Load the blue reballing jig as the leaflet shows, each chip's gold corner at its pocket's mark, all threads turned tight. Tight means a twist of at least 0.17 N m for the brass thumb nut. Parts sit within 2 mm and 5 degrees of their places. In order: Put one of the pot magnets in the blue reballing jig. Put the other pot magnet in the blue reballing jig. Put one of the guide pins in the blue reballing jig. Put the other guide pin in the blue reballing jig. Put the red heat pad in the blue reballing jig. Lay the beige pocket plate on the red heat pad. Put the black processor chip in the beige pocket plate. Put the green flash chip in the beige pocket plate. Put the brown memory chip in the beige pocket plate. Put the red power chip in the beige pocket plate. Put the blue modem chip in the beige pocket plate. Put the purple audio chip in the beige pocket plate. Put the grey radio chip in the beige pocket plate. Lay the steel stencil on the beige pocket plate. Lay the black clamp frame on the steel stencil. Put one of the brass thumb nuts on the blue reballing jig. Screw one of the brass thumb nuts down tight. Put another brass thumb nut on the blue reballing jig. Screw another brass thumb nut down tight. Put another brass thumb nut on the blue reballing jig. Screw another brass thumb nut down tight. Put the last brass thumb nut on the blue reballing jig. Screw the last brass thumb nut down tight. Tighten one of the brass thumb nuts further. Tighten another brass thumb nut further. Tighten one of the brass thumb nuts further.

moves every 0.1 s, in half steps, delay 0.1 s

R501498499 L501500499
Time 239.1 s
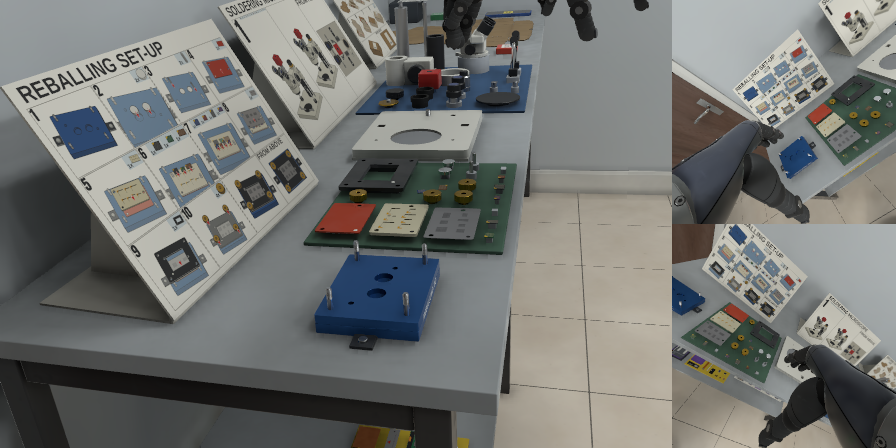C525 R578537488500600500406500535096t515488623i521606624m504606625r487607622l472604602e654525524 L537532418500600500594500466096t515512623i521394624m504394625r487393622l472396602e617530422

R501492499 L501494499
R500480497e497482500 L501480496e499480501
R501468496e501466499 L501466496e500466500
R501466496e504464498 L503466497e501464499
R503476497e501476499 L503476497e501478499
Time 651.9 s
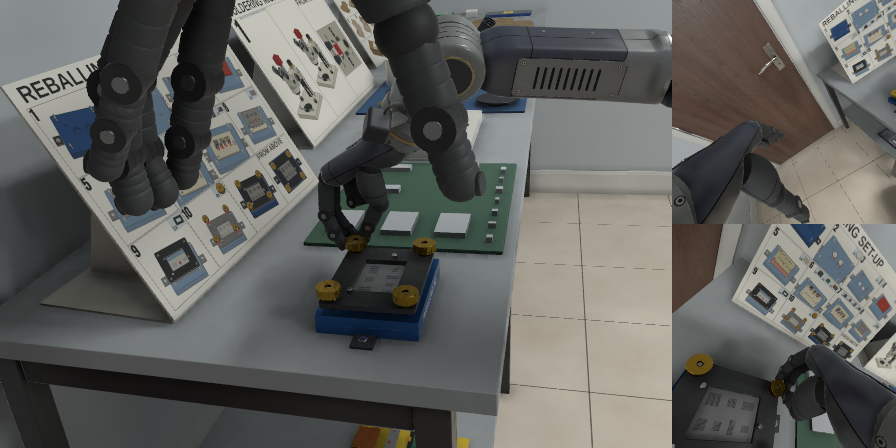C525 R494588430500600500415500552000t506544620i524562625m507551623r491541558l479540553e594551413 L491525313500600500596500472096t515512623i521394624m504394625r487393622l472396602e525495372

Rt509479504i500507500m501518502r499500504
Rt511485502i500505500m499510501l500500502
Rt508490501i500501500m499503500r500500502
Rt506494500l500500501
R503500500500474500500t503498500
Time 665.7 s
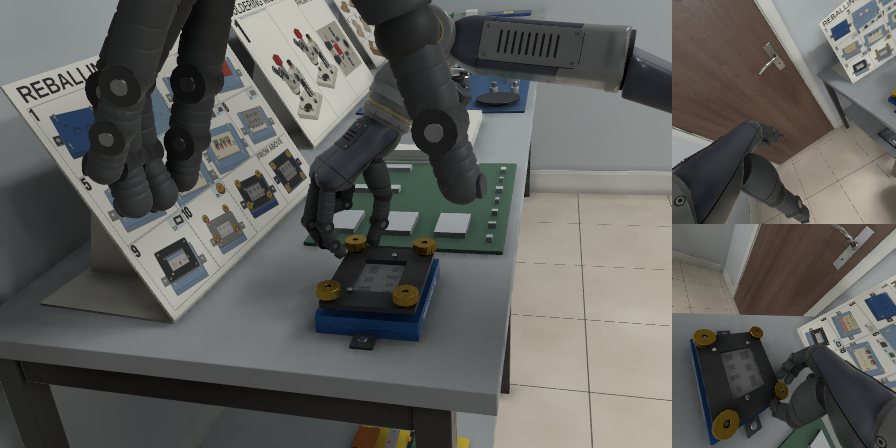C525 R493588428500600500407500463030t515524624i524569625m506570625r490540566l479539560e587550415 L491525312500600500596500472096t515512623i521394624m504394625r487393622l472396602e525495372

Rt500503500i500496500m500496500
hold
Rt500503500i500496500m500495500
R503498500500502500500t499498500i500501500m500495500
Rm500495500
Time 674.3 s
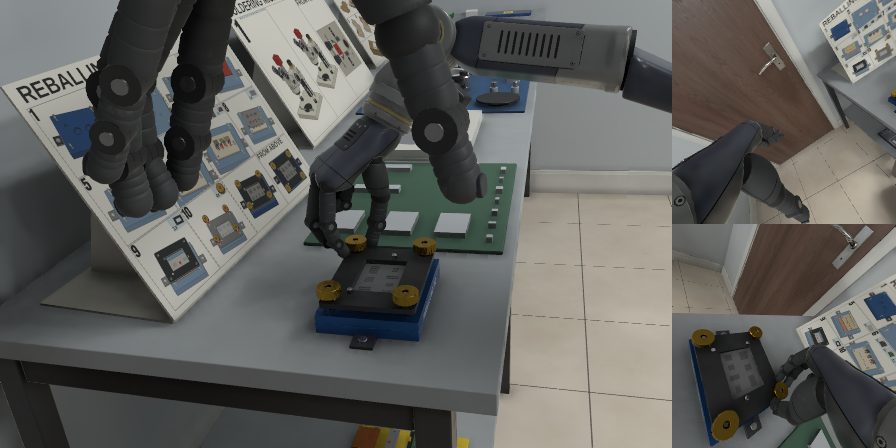C525 R493588428500600500406500465023t515526624i524565625m506562625r490540566l478539560e588550415 L491525312500600500596500472096t515512623i521394624m504394625r487393622l472396602e525495372

R501498499500520500500m500495500
R501498501501534499500t500501500m500500499
R503500500501556499500t502516496i499492498m500494497r500500499l501500499
R504500501500576500500t503525492i499488496m499489494r500500497l501500497
R503500500501584501500t503523493
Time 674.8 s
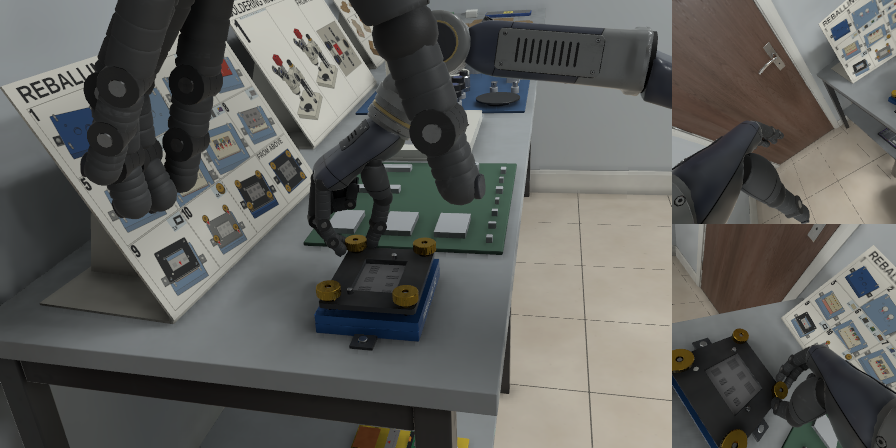C525 R493588428501600500400501506016t514530623i523562625m506560624r490540565l479539559e593551413 L491525312500600500596500472096t515512623i521394624m504394625r487393622l472396602e525495372

R503498500501586501500t504524491i498488496m499488494r500500497
R503496500501572501500t507528488i498487495m500486493r500500497l501500497
R501496499501538501500t509531486i497484494m500484492
R499496499t510534484i497481493m499485492r500500497
Rt511535482i496480492m498484491r500500497l500500498
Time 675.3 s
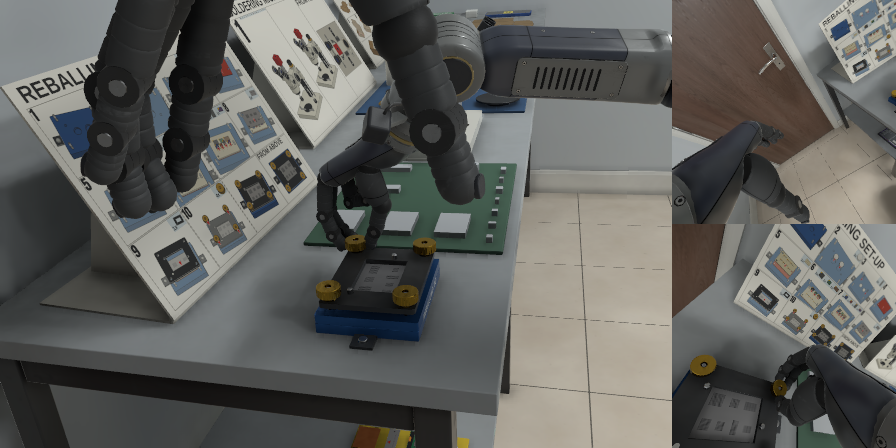C525 R494588429500600500415500552011t511533623i525562624m506556623r490540561l479539555e594551413 L491525312500600500596500472096t515512623i521394624m504394625r487393622l472396602e525495372

Rt511538481i495477491m499483492l500500498
Rt510535484i495478491m502489495
Rt505517495i499489497m502496499
Rt498500500i502498500m499502500r500500501l500500501
Rt497499499i500501499m497504499
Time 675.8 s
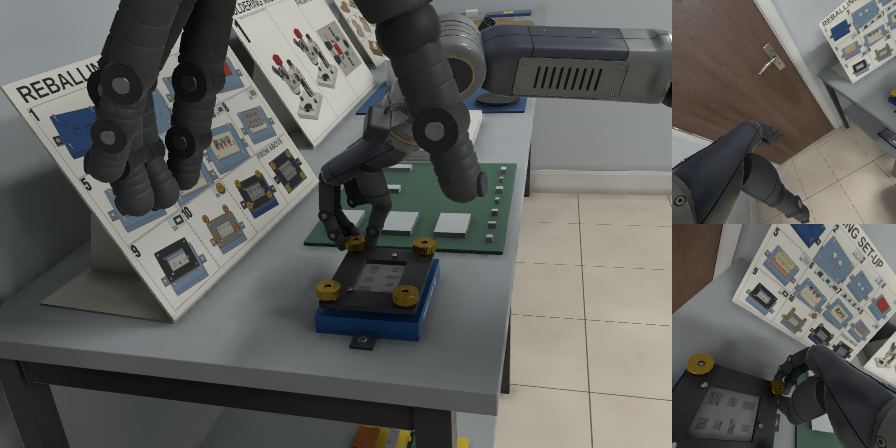C525 R494588429500600500415500552010t513532624i525563625m505550622r490540558l479539553e594551413 L492525313500600500596500472096t515512623i521394624m504394625r487393622l472396602e525495372

Rt498498499i500503499m498505500
Rt500498499i501504499m499505500
Rt502495500i500506500m500511502r500500502l501500502
R500498497t504495501i499503501m501514503l500500504
Rt504495502i499502501m502515504
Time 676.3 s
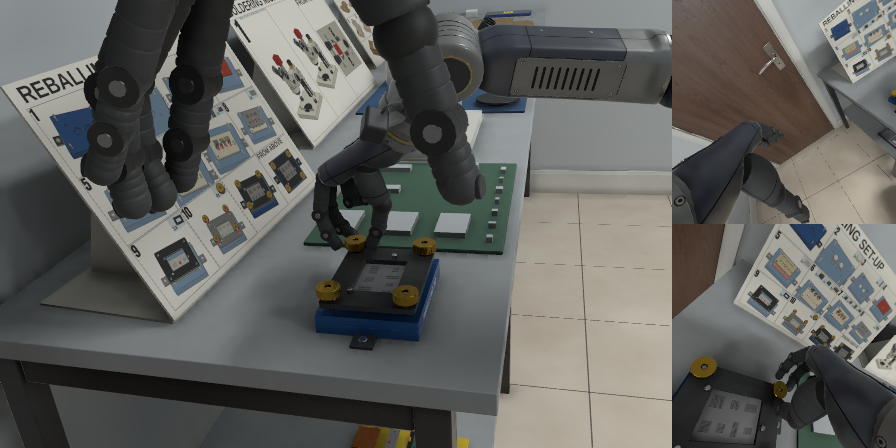C525 R493588428500600500415500552025t512526623i525568625m503563623r491540561l479539555e593551413 L491525312500600500596500472096t515512623i521394624m504394625r487393622l472396602e525495372

R501500499500474500500t503498501m503507502r500500502l500500504
R501500499499440499500t501500501i499500500m502501501l500500502
R501500499499420499500i499500500r500500502
R501500499499414501500t500501500r500500502l500500501
R501500499499414501500
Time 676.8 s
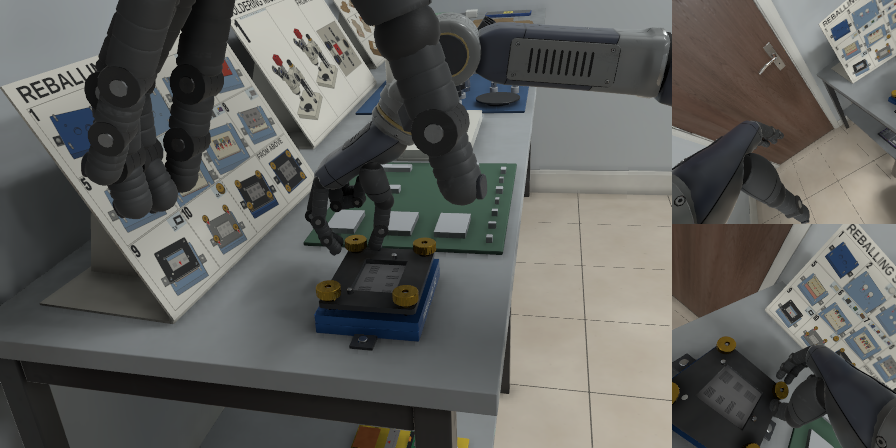C525 R493588428501600500400501501030t515525625i524569625m506569625r491540564l478539559e593551413 L491525312500600500596500472096t515512623i521394624m504394625r487393622l472396602e525495372

R500500497500428503500r500500502
R499498499500460503500
hold
Rt499500500
hold
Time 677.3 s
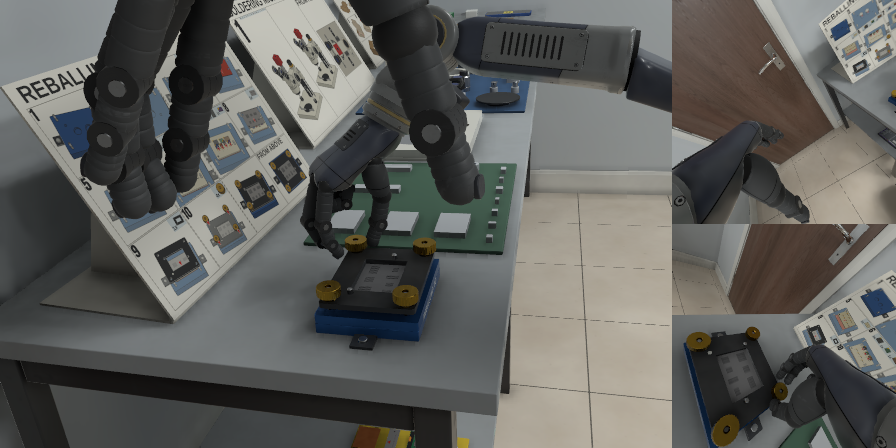C525 R492588428499600500405499468029t515525624i524569625m506569625r491540565l478539560e588550414 L491525312500600500596500472096t515512623i521394624m504394625r487393622l472396602e525495372

Rt500505500i500495500m500495500
R503500500
Rt500502500i500495500m500495500
Rt500499500i500495500m500495500
R500500497501502499500i500495500m500495500
R501500499501506499500i500495500m500495500
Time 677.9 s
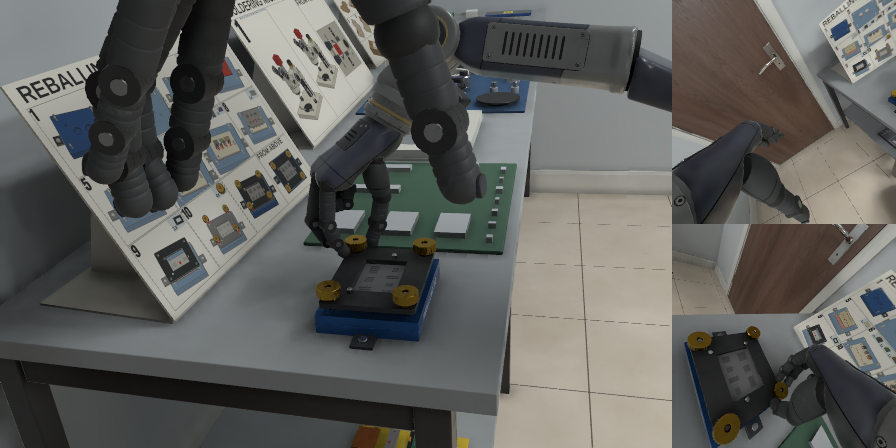C525 R493588428499600500405499469022t515526625i524562626m506562625r491540565l478539560e588550414 L491525312500600500596500472096t515512623i521394624m504394625r487393622l472396602e525495372

R501500499500512500500i500494500m500495500
R503500500500522500500t500502500i500499500m500499500
R504500501500540500500t502516496i499493497m500494497r499501499l501500499
R504500501500564500500t504533488i497487494m499487492r499501498l501500497
R503500503500580500500t506544479i496479490m499478487r500500497
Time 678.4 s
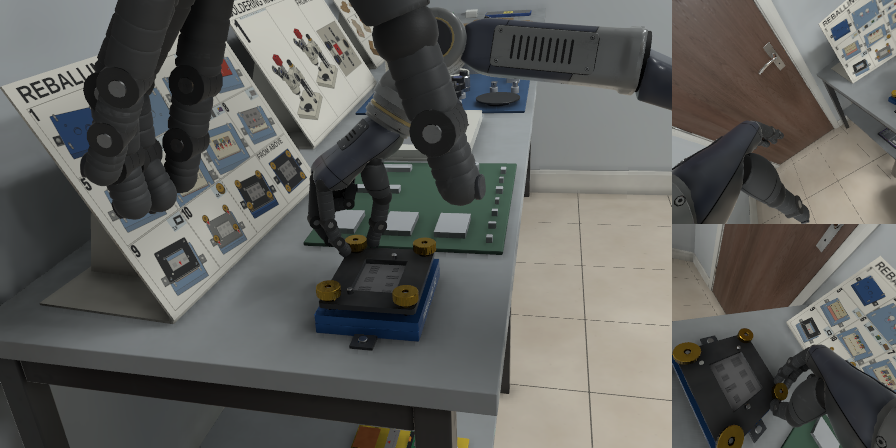C525 R493588428500600500400500493017t514527624i524559625m506560626r490540565l479539559e593551413 L491525312500600500596500472096t515512623i521394624m504394625r487393622l472396602e525495372

R504500504500586500500t507541480r500500497
R503498503500586500500t507535484i495483492m500481489r500500497l501500497
R500498500501562501500t508537482i490483492m501481489r500500497
R499496501t509537481i490484493m501482490r500500497
R497496503501506501500t510539480i490479491m502480490r500501497l500500498
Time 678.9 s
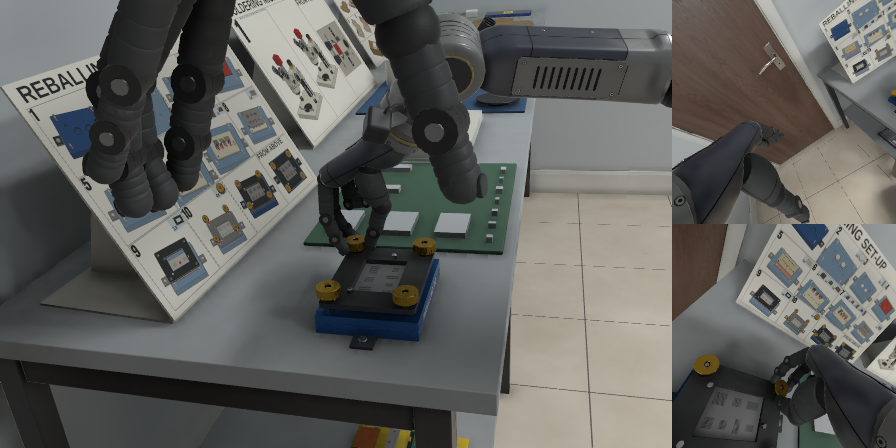C525 R494588428500600500417500556009t511533623i529558625m503556624r490540560l479539555e594551413 L491525312500600500596500472096t515512623i521394624m504394625r487393622l472396602e525495372

Ri491476490m500480490l500500498
Ri490475489m498485492r500501498
Rt511535483i490477489m500489494
Rt505517494i498488496m500495497
Rt501500500i502499500m501501500r500500501l500500501
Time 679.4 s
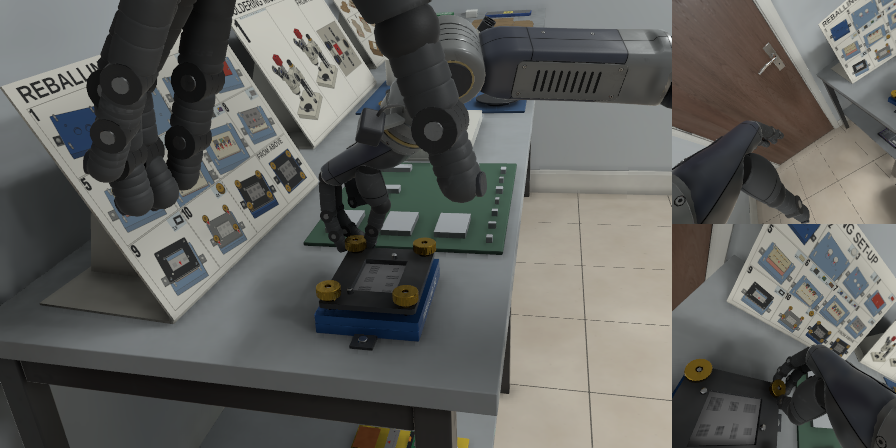C525 R494588429500600501418499557003t508536622i527561626m503547621r490541558l479539553e594551413 L491525312500600500596500472096t515512623i521394624m504394625r487393622l472396602e525495372

Rt502497500i502501499m502506501
Rt501496500i502502499m500506501
Rt500496500i501503499m500507502
Rt503490501i501509499m501517503r500500502l500500502
Rt505490502i497508500m501518503r500498503l500500504
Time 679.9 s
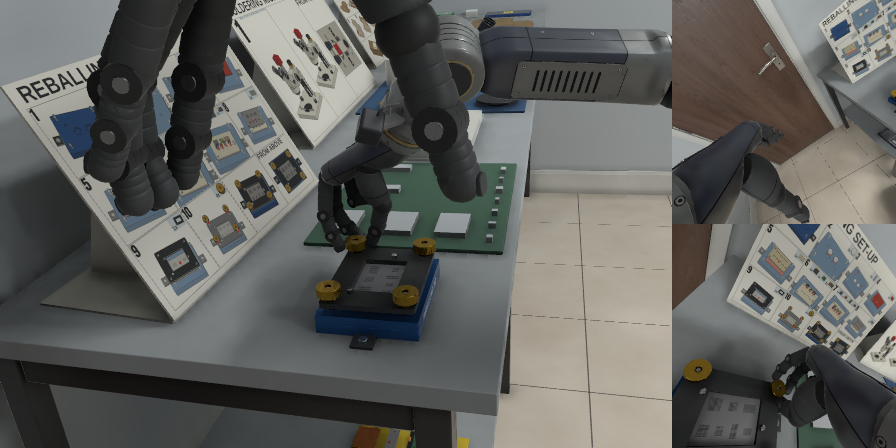C525 R493588429499600501418499557015t508530622i530564625m505555622r490541559l479539554e593551413 L491525312500600500596500472096t515512623i521394624m504394625r487393622l472396602e525495372

Rt507491502i496504500m502518503r500498503
Rt504498501i495500500m501507502r500499503l500500504
Rt502502500i496499500m500499500l500500502
R501500499499474499500t501504500m500496500r500500502
R501500496499438499500r500500502l501500501
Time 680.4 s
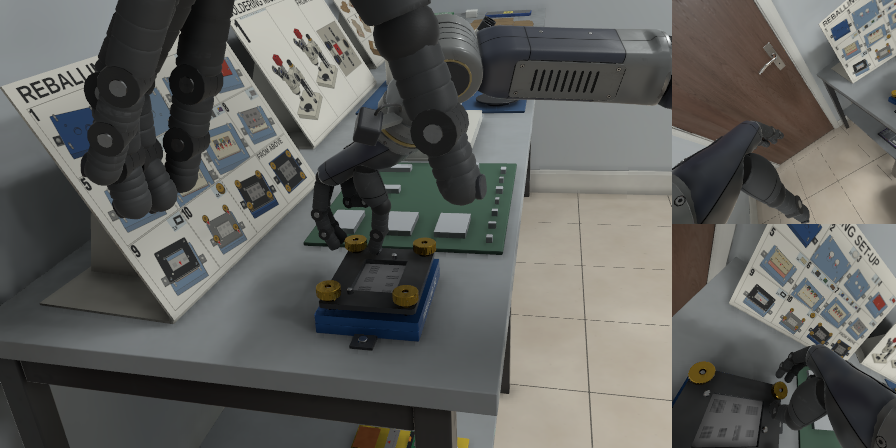C525 R493588428500600500416500554033t515523624i524570625m506571625r491539563l478539559e593551413 L491525312500600500596500472096t515512623i521394624m504394625r487393622l472396602e525495372

R501500499500420500500
R503500500500414500500r500501501
R501500499499414501500t499500500r500501501
R499500499499414501500
R499498499499438501500
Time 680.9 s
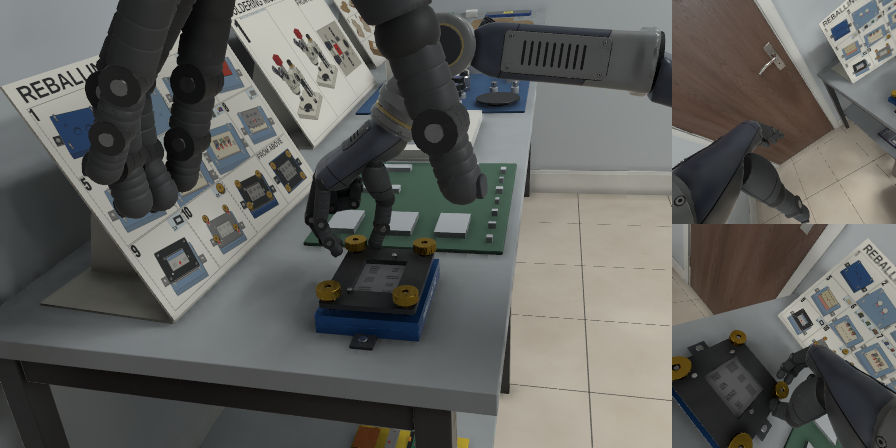C525 R493588427500600500402500482029t516525624i524569625m507569625r491540565l479539560e589550414 L491525312500600500596500472096t515512623i521394624m504394625r487393622l472396602e525495372

R501498499499472501500
hold
Rt499500500
Rt500501500i500498500m500498500
R500500500500502500500t500505500i500495500m500495500
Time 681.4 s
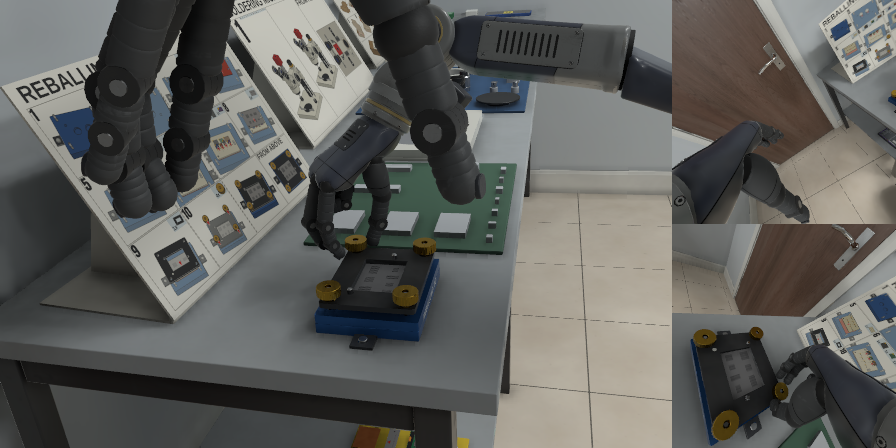C525 R493588427500600500407500463030t515525624i524569625m507569625r491540566l479539560e587550415 L491525312500600500596500472096t515512623i521394624m504394625r487393622l472396602e525495372

Ri500495500m500495500
Rt500499500i500495500m500495500
R501500499500502500500t500499500i500495500m500495500
R501500499500504500500i500495500m500495500
R501500499500506500500i500495500m500494500
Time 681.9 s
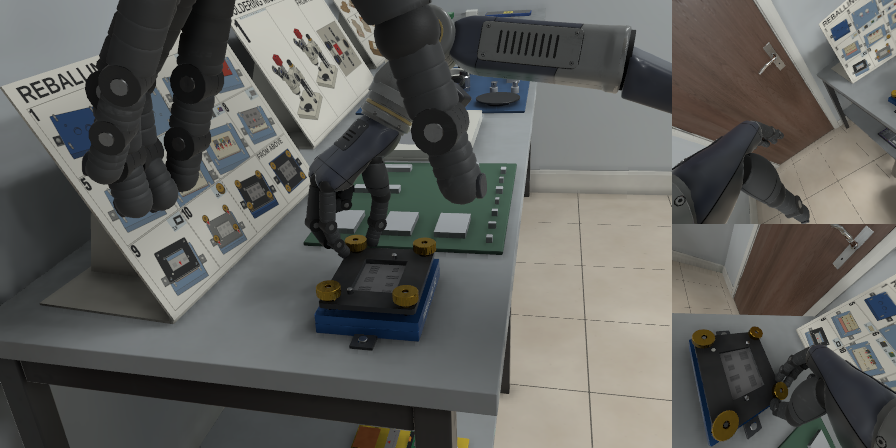C525 R492588428500600500407500464022t515525625i524562626m506562626r491540566l479539560e587550415 L491525312500600500596500472096t515512623i521394624m504394625r487393622l472396602e525495372

R503500500500514500500i500494500m500497500
R503500500500528500500i500494500m500500499
R504500501501550499500t501506499i499498499m500496498
R506502503501572499500t502523494i498491496m499488495r499501498l500500498
R504502504501584499500t504537485i496484492m498480491r500500497
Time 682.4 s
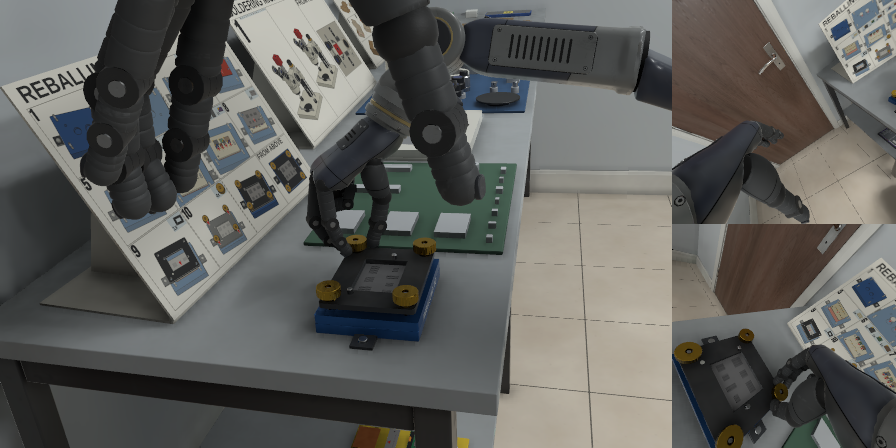C525 R492588427500600500400500493018t515526624i524558626m507561626r491540566l479539560e593551413 L491525312500600500596500472096t515512623i521394624m504394625r487393622l472396602e525495372

R504500504501588501500t506542479i496479489m498475486l500500497
R504498507501580501500i495479490r500500497
R505498510501548501500t511539481r500500497l501501498
Rl501501498
R504498507501506499500t511539480i494482491m500475485r500500497l501501498
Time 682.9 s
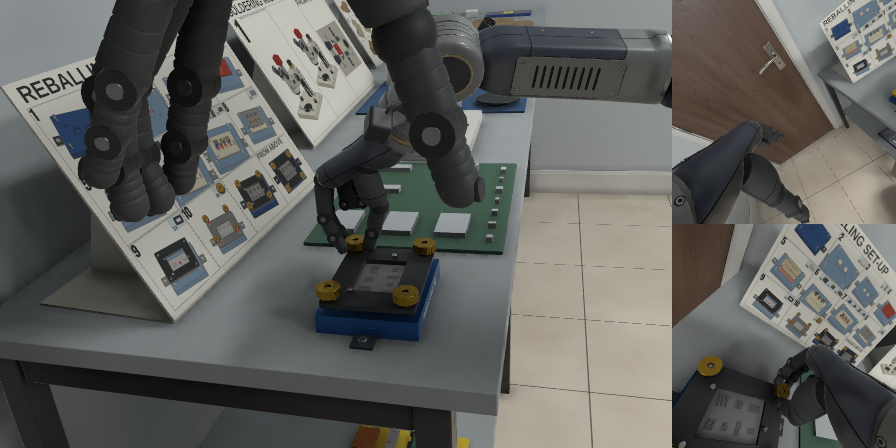C525 R493588427499600500414499551012t511530624i526555624m505560626r490540561l479540556e594551413 L491525312500600500596500472096t515512623i521394624m504394625r487393622l472396602e525495372

hold
Rt511539480r500501497l500500498
hold
Rt506523492i493490496m500485493r500500499l500500499
Rt500502500i499499500m500498500r500499501l500500501
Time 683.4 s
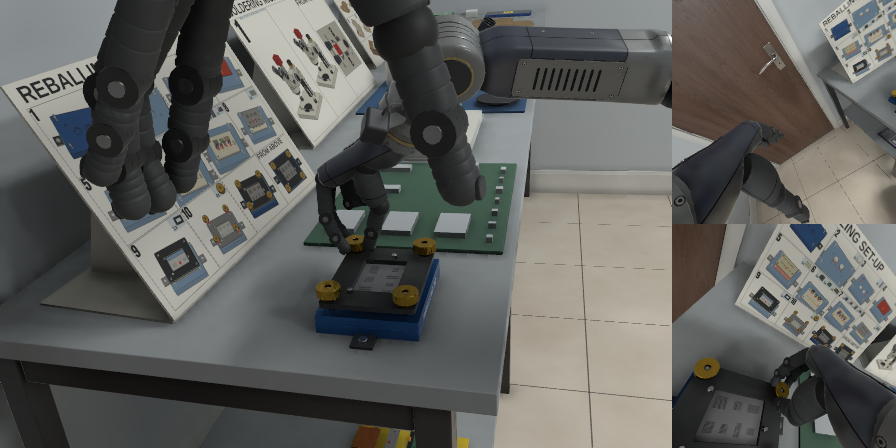C525 R493588428499600500415499552011t511531623i529552624m506561626r491541558l479540553e594551413 L491525312500600500596500472096t515512623i521394624m504394625r487393622l472396602e525495372

Rt500499500i501501500m500501500
Rt500498500i501501499m499503500r500500501
Rt500497499i501503499m500504499
Rt501494499i500509499m500507499r500500502l501500501
Rt502493500i497514500m500507499r499500503l501499502
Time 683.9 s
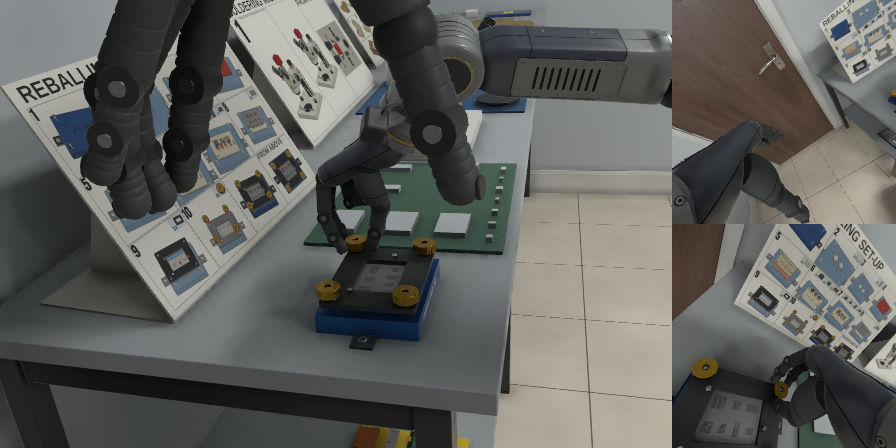C525 R493588428500600500415500553019t511527623i530557624m506564626r491540559l479540554e594551413 L491525312500600500596500472096t515512623i521394624m504394625r487393622l472396602e525495372

R501498499t503498501i494514501r499500504l500499504
Ri496507502m501502500r499501503l500499504
Rt502502501i497501501m501500500r500501503l500500502
R501500499500482500500r500500502l500500502
R500500497500448500500t501501500i498498500r500500502
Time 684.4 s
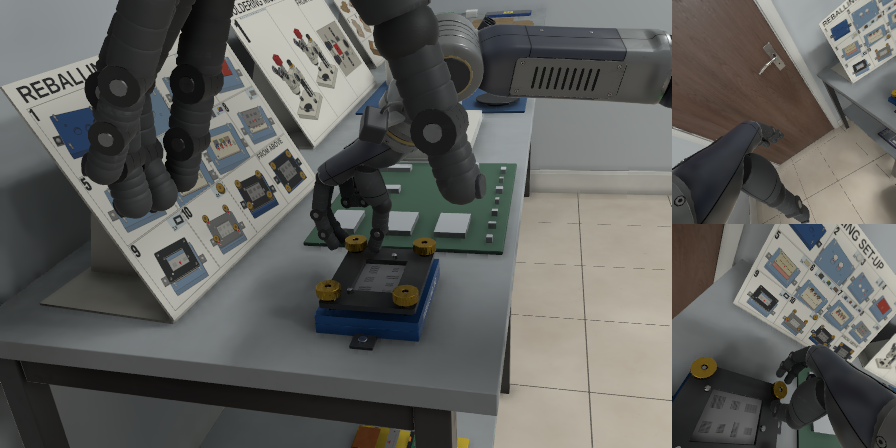C525 R493588428500600500414500551031t514524624i525570625m506570626r490541564l479539558e594551413 L491525312500600500596500472096t515512623i521394624m504394625r487393622l472396602e525495372

R503500497499424499500i499499500
R501500499500416500500r500500501
R501500499499414501500
R500500497499420501500
R499498499499450501500
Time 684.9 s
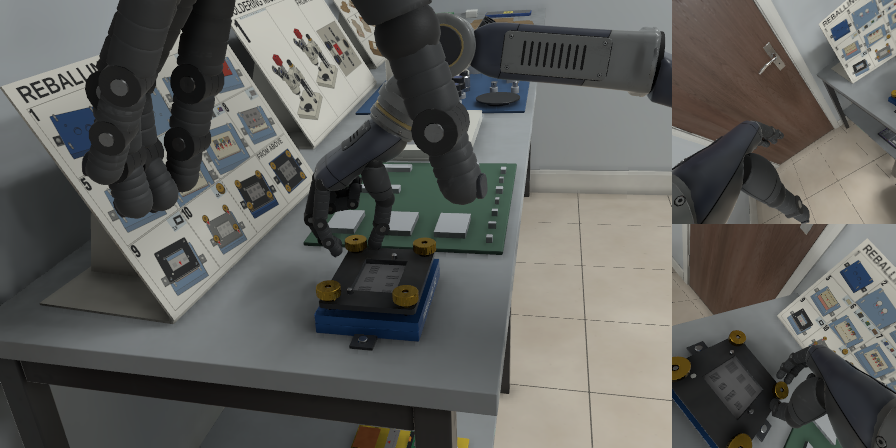C525 R493588428500600500401500483030t516525624i524569625m506570626r490540566l478539560e590550414 L491525312500600500596500472096t515512623i521394624m504394625r487393622l472396602e525495372

R501498499499482501500
R503498500500496500500
hold
hold
R501500499t500503500i500496500m500495500
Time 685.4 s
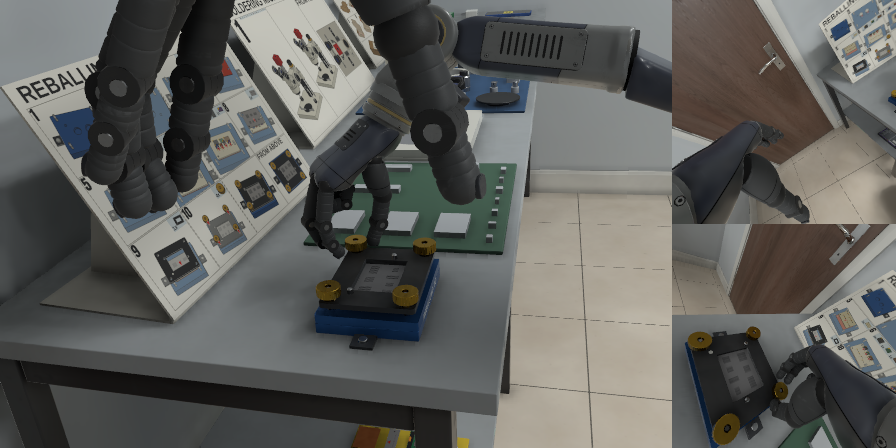C525 R493588428500600500405500468030t515525624i524569625m506570626r490540566l478539560e588550414 L491525312500600500596500472096t515512623i521394624m504394625r487393622l472396602e525495372

R501500499500502500500t500504500m500494500
Rt500504500i500496500m500494500
R501498499500502500500t500505500i500495500m500494500
R501500499500504500500t501500500i500501500m500494500
R501500499500508500500t500499500i500502500m500494500
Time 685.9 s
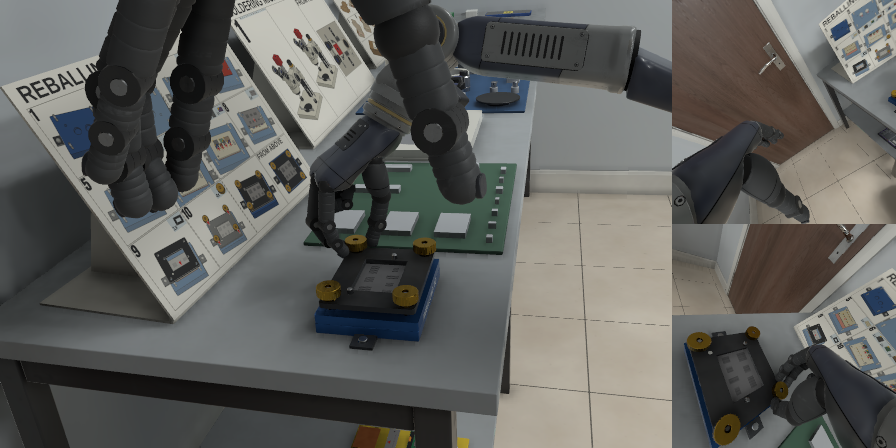C525 R493588428500600500405500470020t515527625i524563625m507561626r490540566l478539560e588550414 L491525312500600500596500472096t515512623i521394624m504394625r487393622l472396602e525495372

R501500499500518500500t501509498i499497499m500496498
R501500499500534500500t503527491i498486496m499489494r500500498l501500498
R503500500500558500500t506541482i497479493m498483490r500500497
R503500500501576501500t507543478i497481492m498480488l501500497
R503498500501584501500t510542479i497481492m499479488r500500497
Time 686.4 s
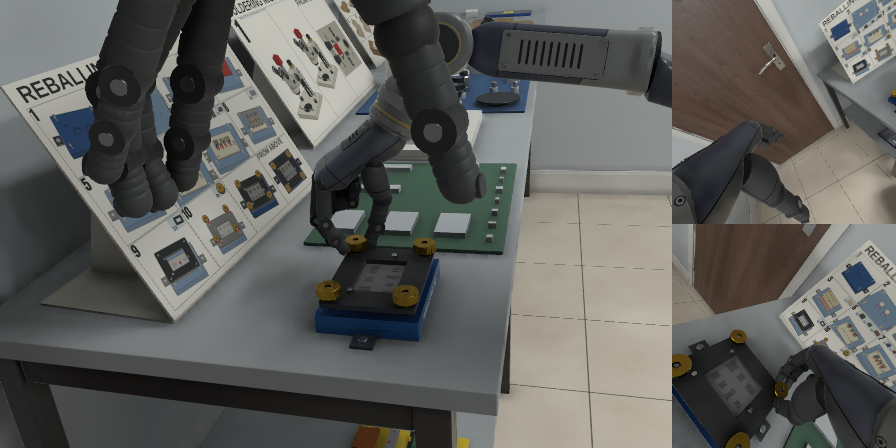C525 R493588428501600500401501511011t509533623i524561625m504557624r490540563l479539558e594551413 L492525312500600500596500472096t515512623i521394624m504394625r487393622l472396602e525495372

R501498499501588501500t512538480i496479491m501483490r500500497l501500497
R501496496501572501500t514536481i496477490
R498494490500536503500t515532484i497474489m498488494r500500497l500500498
Rl500500498
Rt511532482i502480492r500501497l500500498
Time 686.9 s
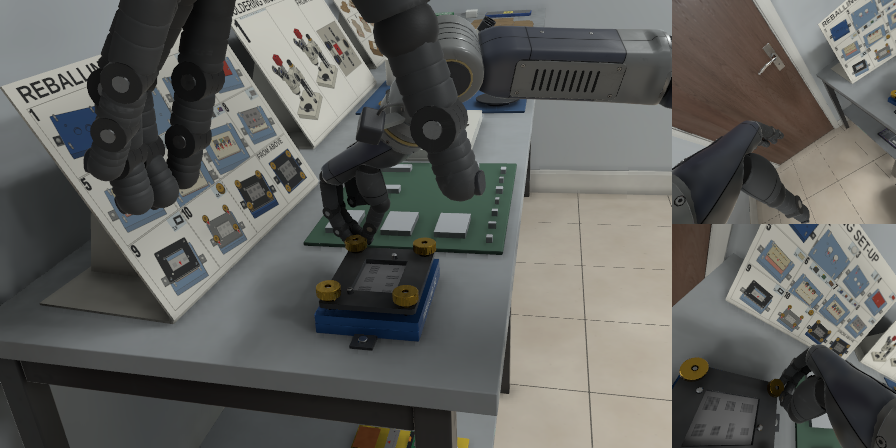C525 R494588431500600501418500557000t510541621i522558624m507551621r490540559l479539554e594551413 L491525313500600500596500472096t515512623i521394624m504394625r487393622l472396602e525495372

R495496482t510533482i498479491m498485493l500501498
Rt510530484i498481492m497487493
Rt509514495i502490496m499497498r500500502l500500502
Rt508492503i503504500m500512502r500499504l500499503
Rt507482504i503511501m500518503r500499508l500499507
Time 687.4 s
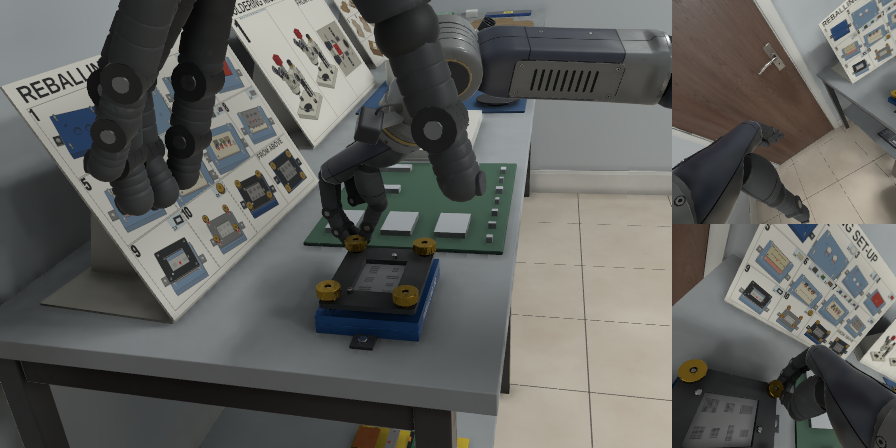C525 R494588430500600501418500557000t508541621i521559625m506553623r491540560l479540554e593551413 L492525313500600500596500472096t515512623i521394624m504394625r487393622l472396602e525495372

Rt508481504i503512501
Rt510483502i503510500r499501503
Rt507491500i501503500r500501501
Ri500499500r500500501
Rt501500500r500500501
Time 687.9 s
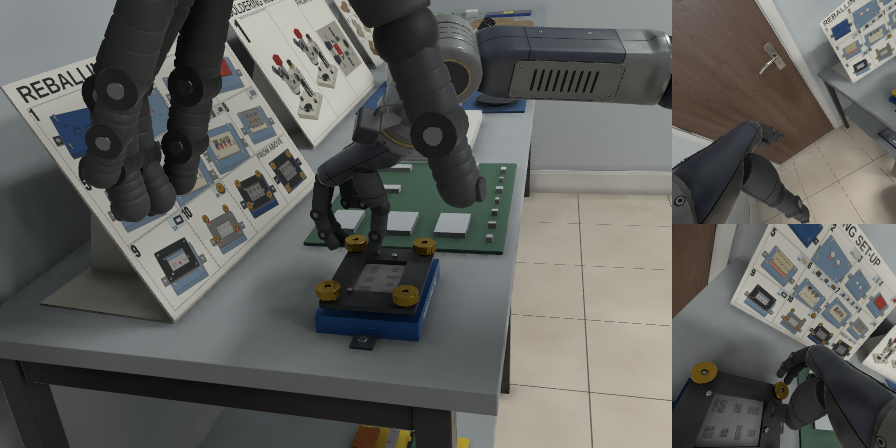C525 R493588428500600500417500556035t518520624i524571625m507569626r490540565l478539560e593551413 L491525312500600500596500472096t515512623i521394624m504394625r487393622l472396602e525495372

Rt498503500
R501498499500484500500t497504500
R501500499500450500500t497504500
R501500499500424500500
R501500499500414500500t498502500
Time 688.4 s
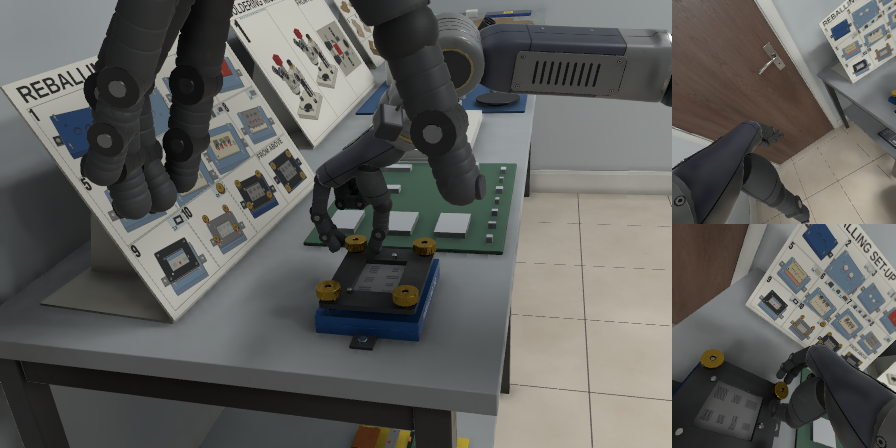C525 R493588428500600500404500527030t516524624i524569626m507569626r490540566l478539560e594551413 L491525312500600500596500472096t515512623i521394624m504394625r487393622l472396602e525495372

R500500497500414500500
R500500497499414501500
R500498500499428501500
R500498500499462501500
hold
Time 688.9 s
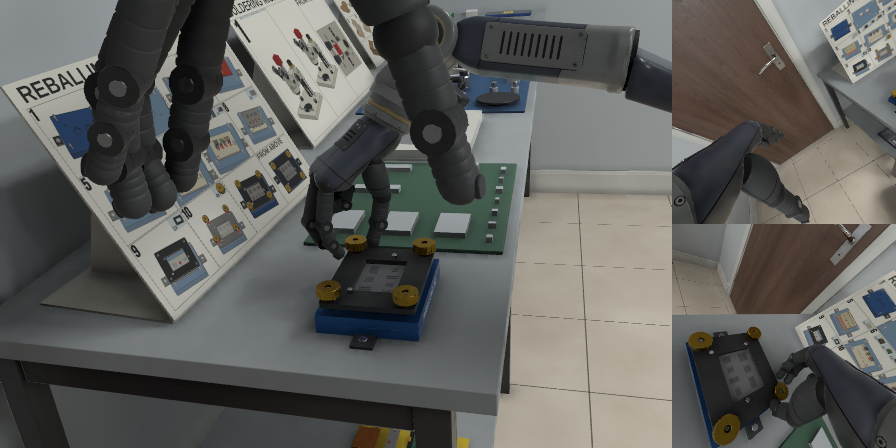C525 R492588428500600500407500463030t515525624i524569626m507569626r490540566l478539560e587550415 L491525312500600500596500472096t515512623i521394624m504394625r487393622l472396602e525495372

hold
hold
hold
Rt501505500i500494500m500494500
hold
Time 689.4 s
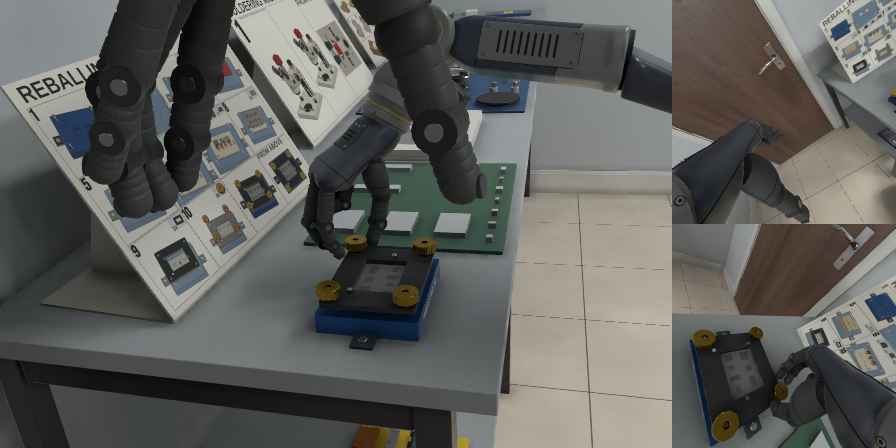C525 R493588427500600500407500463028t515525625i524568626m507568626r490540566l478539560e587550415 L491525312500600500596500472096t515512623i521394624m504394625r487393622l472396602e525495372

R503500500500502500500t500501500i500494500m500494500
Ri500494500m500494500
R501500499500504500500i500494500m500494500
R501500499500508500500i500494500m500494500
R501500499500518500500t500503499i500498499m500498499
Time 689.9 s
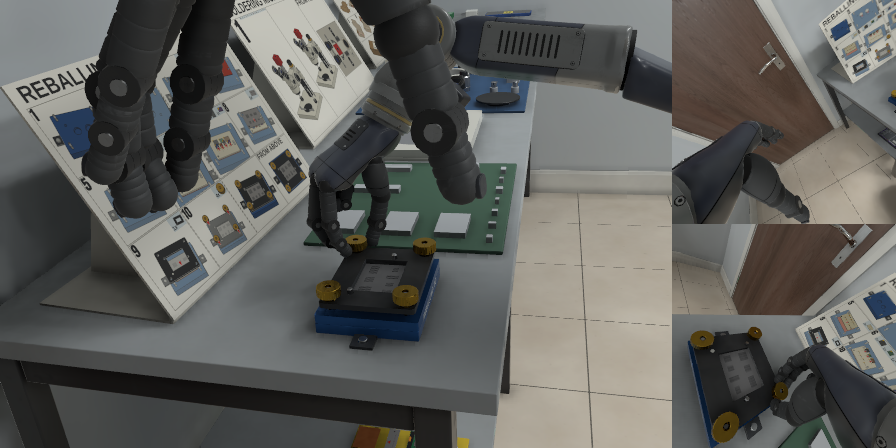C525 R492588427500600500406500467020t514525625i524560626m507560626r490540566l478539560e588550414 L491525312500600500596500472096t515512623i521394624m504394625r487393622l472396602e525495372

R503500500501534499500t502520495i498492497m499492496r500500498l501500499
R504500501501558499500t505536486i497485493m499485491r500500497l501500497
R503500503501576501500t507544478i496480490m498479487
R503500503501584501500t508541480i496480491m498478487r500500497
R503498506500588500500t508538482i495483492r500500497l501500497
